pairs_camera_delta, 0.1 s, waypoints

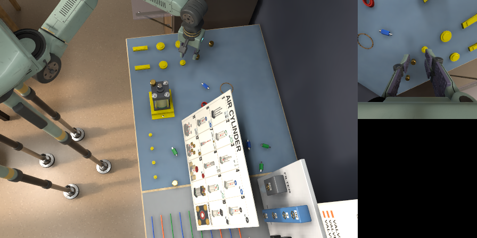R 41 -261 1150, -3 33 94, -90 -42 12, 36. Base. Camera 1938, 2 -33 -95

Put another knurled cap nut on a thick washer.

position x=+30 y=-22 z=+29 rotation rx=+0.5 ry=-6.8 rz=-19.8 | base forward=+0 left=+0 turn_left=+0.0
